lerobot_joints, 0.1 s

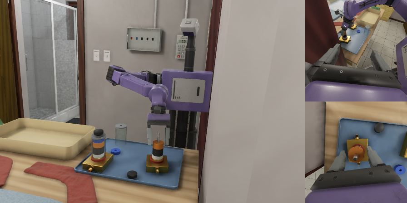R joints 107 40 71 95 -71 -78 -111, 605 -156 124, 36 6 -93, 16 -99 -1, 64. L joints 163 82 43 133 -24 -56 158, 392 130 338, 26 -83 -49, -97 -24 -9, 94. Torso joints 785. Base. Camera 1495 -147 521, -97 -5 -24, -6 100 5
{"right_j1.pos": 106.7, "right_j2.pos": 40.1, "right_j3.pos": 71.3, "right_j4.pos": 94.7, "right_j5.pos": -71.0, "right_j6.pos": -77.9, "right_j7.pos": -111.3, "right_grip.pos": 68, "left_j1.pos": 163.1, "left_j2.pos": 82.4, "left_j3.pos": 42.8, "left_j4.pos": 132.7, "left_j5.pos": -23.8, "left_j6.pos": -56.5, "left_j7.pos": 157.6, "left_grip.pos": 100, "t1.pos": 785.1, "forward.pos": 0.0, "left.pos": 0.0, "turn_left.pos": 0.0}

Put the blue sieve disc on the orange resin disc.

{"right_j1.pos": 107.6, "right_j2.pos": 40.8, "right_j3.pos": 71.3, "right_j4.pos": 95.7, "right_j5.pos": -70.2, "right_j6.pos": -78.8, "right_j7.pos": -110.6, "right_grip.pos": 68, "left_j1.pos": 163.1, "left_j2.pos": 82.3, "left_j3.pos": 42.8, "left_j4.pos": 132.7, "left_j5.pos": -23.8, "left_j6.pos": -56.5, "left_j7.pos": 157.6, "left_grip.pos": 100, "t1.pos": 785.2, "forward.pos": 0.0, "left.pos": 0.0, "turn_left.pos": 0.0}
